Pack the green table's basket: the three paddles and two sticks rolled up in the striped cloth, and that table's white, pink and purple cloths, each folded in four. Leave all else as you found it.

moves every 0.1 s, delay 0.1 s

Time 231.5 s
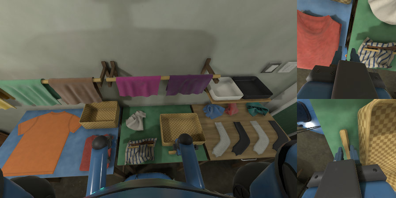C552 R550717300500600500497500600024e551651221 L439701309500597526600499503027e445650214 E497552

R479489499501499500500 L517505496498501496489
R467490499502499500500 L522507495498501495500
R457490499502499500500 L526508495498501494496
R454492499 L528509495498502494500
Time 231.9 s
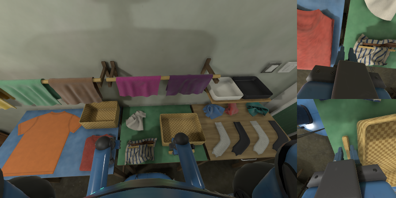C552 R543712300500600501496499600024e555651221 L445703307505597524600495502016e443650213 E497552

R457495500501499501500 L528509495498502494497
R463498504 L526509495498501494500
R468500508 L526509495498501494500
R470500513499499500500 L525509496499501495500
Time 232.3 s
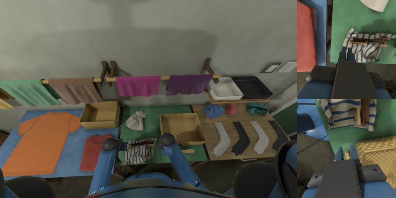C552 R522709301501600504495496600024e559652228 L458708305514597520599485501008e440650213 E497552

R472499517 L524509497499501495492
R477499517499499501500 L521509497499501495500
R482500515499499501500 L518509498499501496500
R486503512499500500500 L514510498499501496500
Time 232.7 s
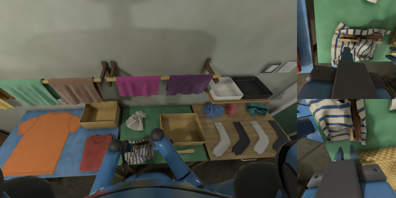C552 R510709307501600502494498600024e553654239 L469712303522596518598478500000e437650215 E497552

R490506508499500500500 L510510498500500497500
R493507506499500500500 L507509499501500498500
R495507505499500500500 L505507499500501498500
R497504503
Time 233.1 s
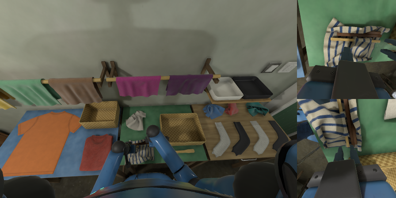C552 R505711311501600501493499600024e549654245 L473716302525595518597474499000e436650216 E497552

L500501500
hold
hold
R501504500500500501497 L501503500
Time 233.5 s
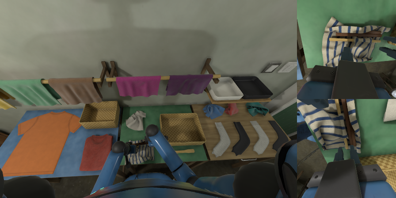C552 R504713312501600500493500600024e549654246 L474718302527595517596473498000e437651216 E497552

R501508500500501501495 L502506500
R501508500 L502507500
R501507500 L502506500
R501505500
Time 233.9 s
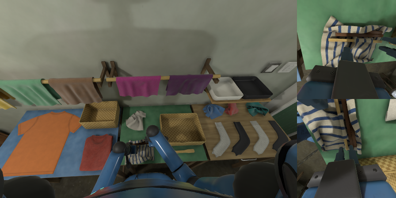C552 R505715312500600500494500600019e549654246 L475720302527595517596473498000e437651216 E497552

hold
R500499500 L500500500
hold
hold
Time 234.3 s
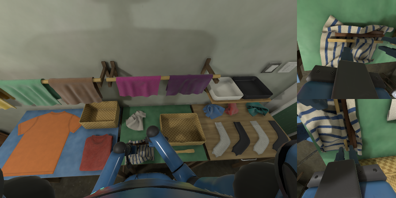C552 R505717312500600500494500600019e549654246 L475721302527595517596473498000e436651217 E497552

hold
R500501500 L500500500501499500500
R500503500 L500501500
R500504500500501500500 L500502500
R500504500 L500502500
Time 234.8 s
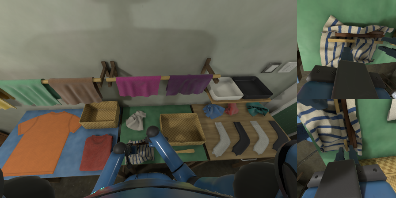C552 R505717312500600500494500600019e549654246 L475721302527595518596473499000e436651216 E497552

R500504500 L501502500
R500504500 L501502500
R500504500 L500502500
R500504500 L500502500500500499500
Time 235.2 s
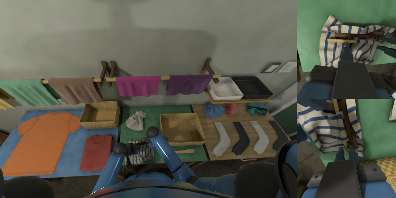C552 R505719312500600500495500600019e549654246 L475722302527595518596473499000e436651217 E497552

R500503500
hold
L500500500
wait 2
R500500500500500500481
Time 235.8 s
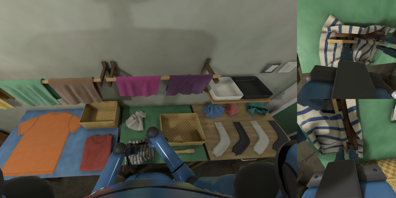C552 R505720312500600500495500600019e549654246 L475723302528594518596472499000e436651217 E497552

hold
hold
hold
hold
hold
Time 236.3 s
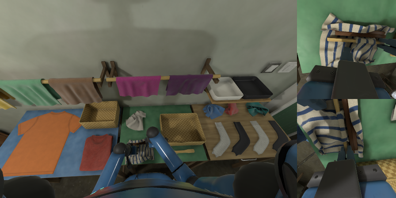C552 R505720312500600500495500600008e549654246 L475723302528594518596472499000e436651217 E497552

hold
hold
hold
L500501500
hold
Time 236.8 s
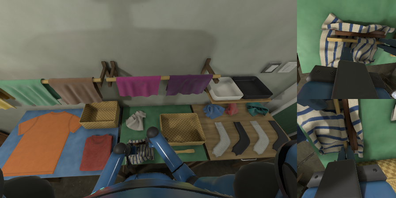C552 R505720313500600500495500600008e549654246 L475723302528594518596472499000e436651217 E497552

L501502501
L501502501
L501503500
hold
hold
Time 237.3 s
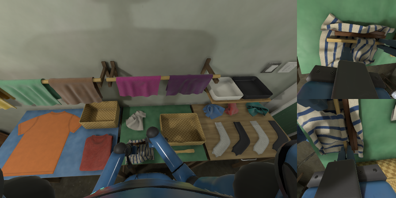C552 R505721313500600500495500600008e549654246 L476723303528594519596472499000e437651217 E497552

hold
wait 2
R502499500
R504499500
R505499500500501500500
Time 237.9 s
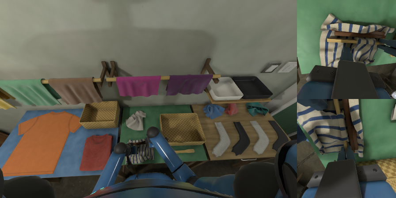C552 R505720313500600500495500600008e549654246 L476723303528594518596472499000e437651217 E497552

R505499500
R505498500
R505498500
R505499500500501500500
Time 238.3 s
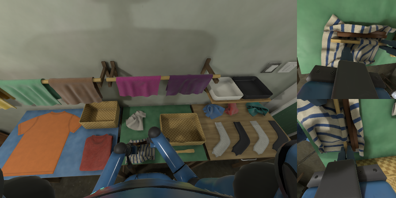C552 R507720312500600500496500600008e550654245 L476723303528594518596472499000e437651217 E497552

R505499500
R505498500
R505499500500501500500
R505499500
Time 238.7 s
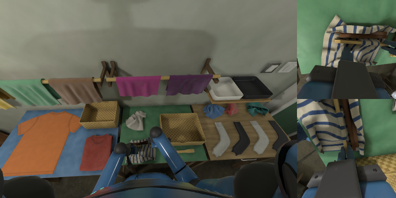C552 R510719312500600500497500600008e550654244 L476723303528594518596472499000e437651217 E497552

R505498500500501500500
R506498501
R505499501500501500500 L500504499
R505499500
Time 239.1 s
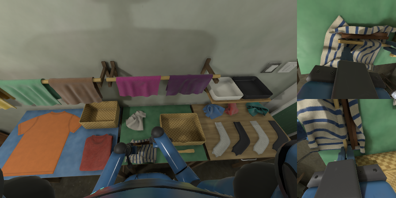C552 R512719312500600500498500600008e551654243 L476723303528594519596472499000e437651217 E497552

R505499500 L499503499
R505499501500501500500
R505498501 L500504499
R505498500
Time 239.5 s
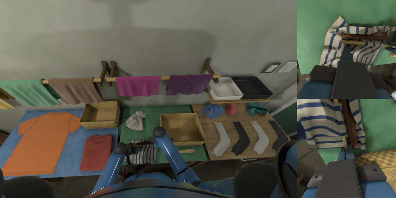C552 R514718312500600500498500600008e552654242 L476723303528594519596472499000e437651217 E497552

R505499500500501500500
R506499500
R505498500500501500500
R503499500
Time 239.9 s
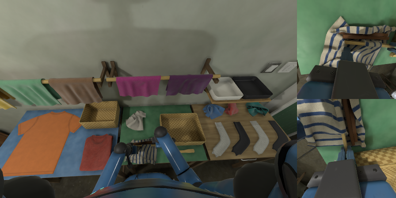C552 R517718312500600500499500600008e552654241 L476723303528594519596472499000e437651218 E497552

hold
R501500501500501500500
hold
hold
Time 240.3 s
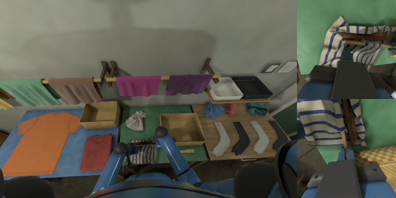C552 R517718312500600499500501600008e552654240 L476723303528594519596472499000e437651218 E497552

hold
hold
hold
hold
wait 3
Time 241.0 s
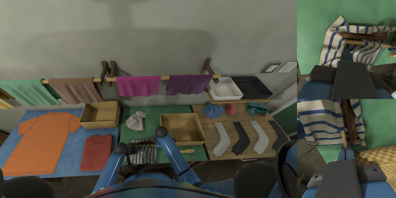C552 R517718312500600499500501600008e552654240 L476723303528594519596472499000e437651218 E497552

hold
hold
hold
hold
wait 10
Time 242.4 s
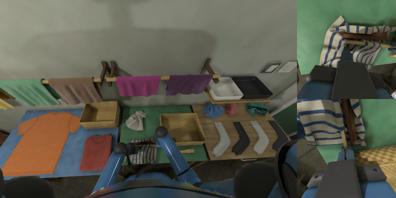C552 R517718312500600499500501600008e552654240 L476723303528594519596472499000e437651218 E497552

hold
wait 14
R500499499500501500500
R501498497500503500500
R501497496501504500500
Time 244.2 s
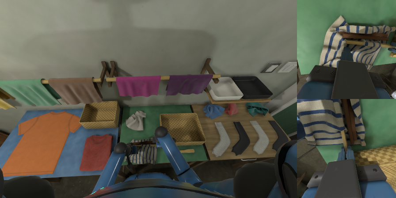C552 R517718311500600499500501600008e552654240 L476723303528594519596472499000e437651218 E497552

R501497496501504500500
R502498496500504500500
R502498495500504500500
R502497496500504501500
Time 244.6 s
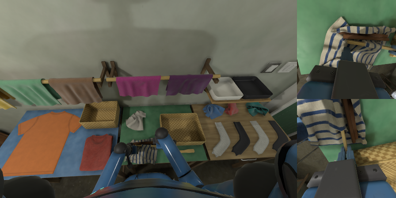C552 R518717309500600500505500600008e553654238 L476723303528594519596472499000e437651218 E497552

R501497496500503501500
R501497496500503500500
R502498496500504500500
R503498495500503500500
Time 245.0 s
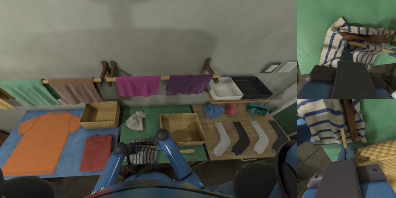C552 R518715307500600500510500599008e554653236 L476723303528594519596472499000e437651218 E497552

R503498495500503500500
R503498497
R504499498
R505499498
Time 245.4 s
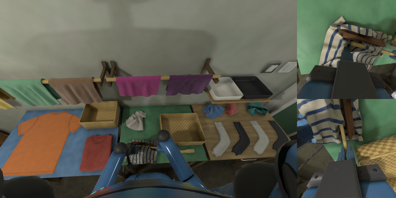C552 R520715305501600500514500599008e555653234 L476723303528594519596472499000e437651218 E497552

R505499498
R505500499500501501500
R506500500
R506499500
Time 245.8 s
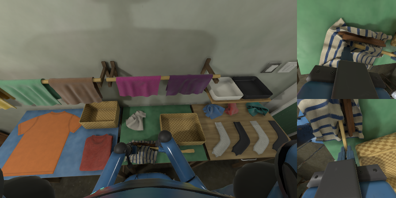C552 R522715304500600500514500599008e556653232 L476723303528594519596472499000e437651218 E497552

R505499499
R505499499
R506500500
R506500500
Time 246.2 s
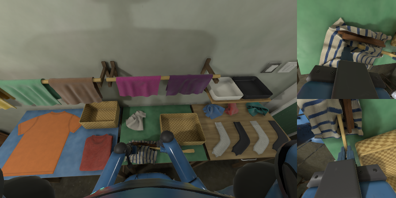C552 R524714304500600500515500599008e556653231 L476723303528594519596472499000e437651218 E497552

R505500500
R505499500
R505499500
R505500500
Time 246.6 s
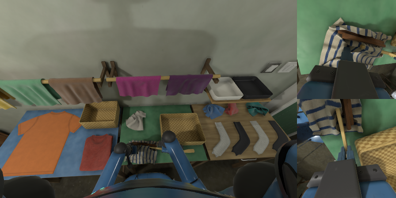C552 R527714303500600500515500599008e556653229 L476723303528594519596472499000e436651218 E497552

R506500500
R506499500
R505499500
R505500500
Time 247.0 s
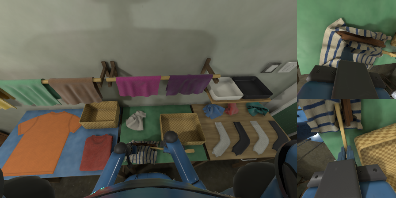C552 R529714303500600500515500599008e556652228 L476723303528594519596472499000e436651218 E497552

R505500499
R505500499
R506500500
R506500500
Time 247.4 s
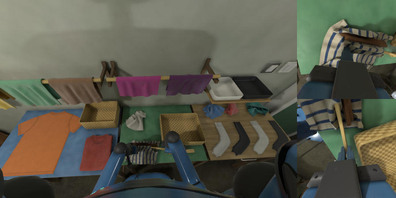C552 R532714303500600500515500599008e556652227 L476723303528594519596472499000e436651218 E497552

R505499500
R505499500
R505500500
hold
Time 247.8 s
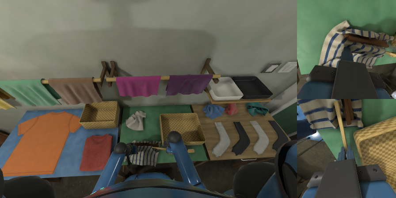C552 R534714303500600500515500599008e556652226 L476723303528594519596472499000e436651218 E497552

hold
hold
hold
hold
hold
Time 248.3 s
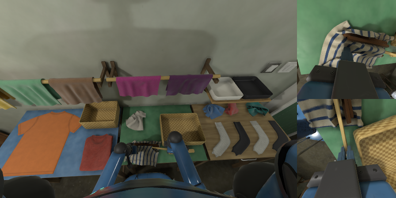C552 R535714303500600500515500599008e555652226 L476723303528594519596472499000e436651218 E497552

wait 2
R502500500
R504500500
R505499500
R506499500
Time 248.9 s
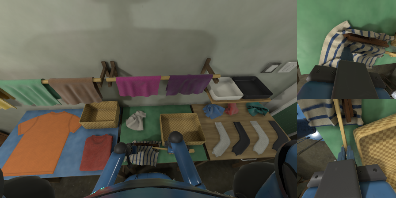C552 R536714302500600500515500599008e555652225 L476723303528594519596472499000e436651218 E497552

R506500500
R505500499
R505500499
R506500500
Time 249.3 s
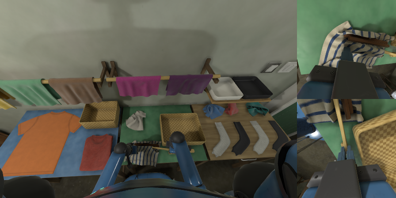C552 R539714302500600500515500599008e555652224 L476723303528594519596472499000e436651218 E497552

R506500500
R505500500
R505500500
R506499499
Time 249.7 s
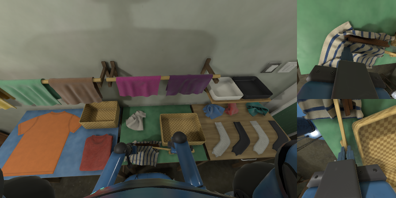C552 R541714302500600500515500599008e554651223 L476723303528594519596472499000e436651218 E497552

R506499499
R505500500
R505500500500499499500
R506500500
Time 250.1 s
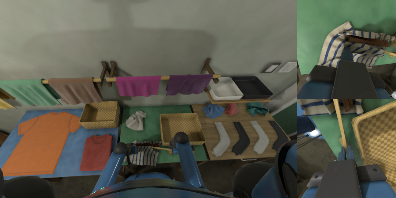C552 R543714302500600500515500599008e553651222 L476723303528594519596472499000e436651218 E497552

R506500500
R505500500
R505500499
R505500499
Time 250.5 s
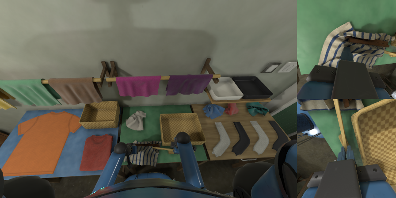C552 R546714301500600500514500599008e553651222 L476723303528594519596472499000e436651218 E497552

R505500500
R506499500
R506499499
R505500499
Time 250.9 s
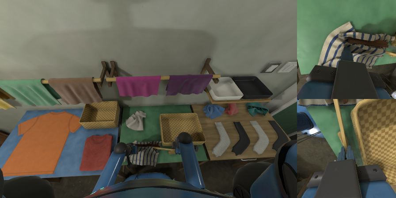C552 R549714301500600500514500599008e552651221 L476723303528594519596472499000e436651218 E497552

R505500500
R506500500
R506500500
R505500499
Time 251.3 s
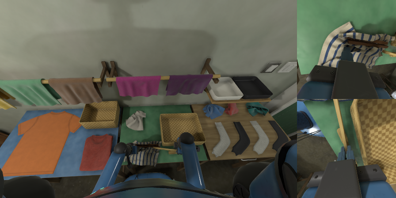C552 R551714301500600500514500599008e551651221 L476723303528594519596472499000e436651218 E497552

R505500499
R505500500
R505500500
R506500500
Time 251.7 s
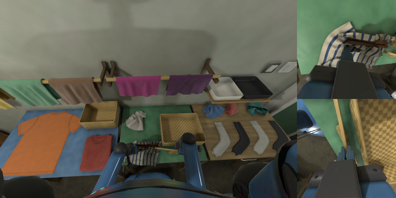C552 R553714300500600500514500599008e550651221 L476723303528594519596472499000e436651218 E497552

R506500499500499500500
R505500499
R505500499
R505499500
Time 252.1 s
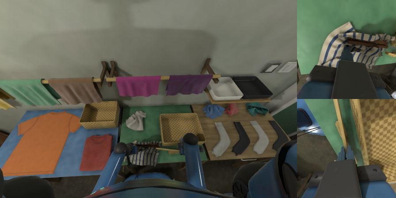C552 R556714300500600500513500599008e549651220 L476723303528594519596472499000e436651218 E497552

R505499500
R506500500
R506500499500499500500
R505500499
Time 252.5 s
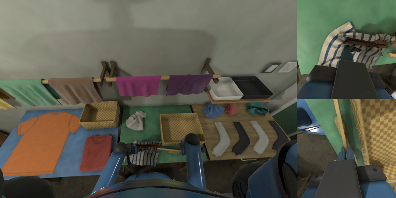C552 R559714299500600500513500599008e548651220 L476723303528594519596472499000e436651218 E497552

R505500499
R505500500
R505500500
R506500499500499500500
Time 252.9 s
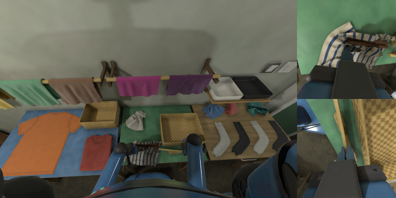C552 R561714299500600500512500599008e547651220 L476723303528594519596472499000e436651218 E497552

R506500499
R505500499
R505500499
R505499500500499500500
